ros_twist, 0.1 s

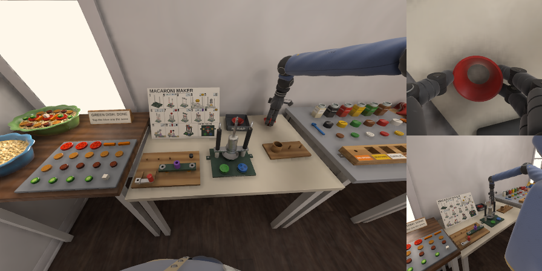R 957 -338 40, 1 0 -100, -94 33 -1, 65, tips 0 -44 176, 15 43 178, -15 43 178. Head 8 42. Camera 141 6 586, 73 11 -67, 14 -99 0

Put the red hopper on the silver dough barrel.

twist: {linear: {x: -0.028, y: 0.021, z: 0.136}, angular: {x: 0.01, y: 0.01, z: 0.09}}
gripper: {position: 0.050}
thumb: {thumb_x: 0.000, thumb_y: 0.000, thumb_z: 0.000}
index: {index_x: 0.000, index_y: 0.000, index_z: 0.000}
middle: {middle_x: 0.000, middle_y: 0.000, middle_z: 0.000}
head: {pan: 0.00, tilt: 0.00}
